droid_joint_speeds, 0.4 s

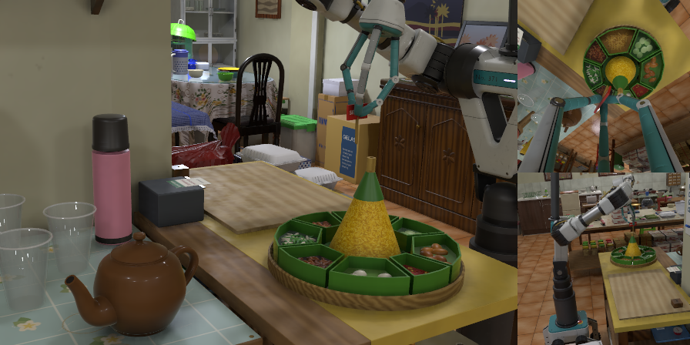R joints 130 21 -93 90 -76 90 151, 553 42 288, 30 4 -95, -14 99 -1, 1, tips 0 -10 199, 4 3 199, -5 3 199. Torso joints 242. Base. Camera 1340 881 463, -54 -80 -25, -83 56 3

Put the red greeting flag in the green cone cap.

[-0.01, -0.17, -0.01, -0.13, -0.01, -0.01, 0.12, 1.00, 0.000, 0.000, 0.000, 0.000, 0.000, 0.000, 0.000, 0.000, 0.000, 0.000, 0.000, 0.000, 0.000]
